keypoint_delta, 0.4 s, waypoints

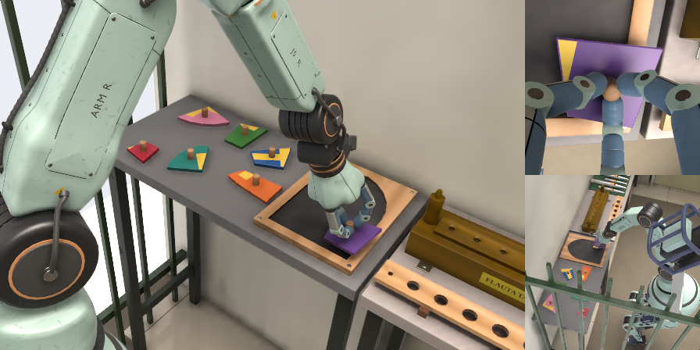R 193 621 704, 39 91 11, 54 -13 -83, 10, tips 0 -13 146, 11 6 146, -11 7 146. Base. Camera 678, 3 60 80, 100 -6 0

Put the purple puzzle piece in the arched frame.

R503484503473505504466511523t500512494i485491490m514491491
